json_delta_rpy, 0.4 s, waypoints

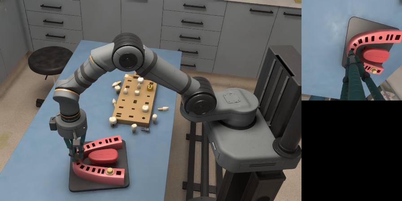R 633 6 928, 0 0 -100, -57 -82 0, 17. Base. Camera 505 818 1869, -13 -76 -64, -99 12 5

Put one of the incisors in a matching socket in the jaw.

{"arm": {"position": {"x": 0.7, "y": -0.1, "z": -7.9}, "rotation": {"roll": 0.0, "pitch": -0.1, "yaw": 0.0}, "grip": 0.00}}
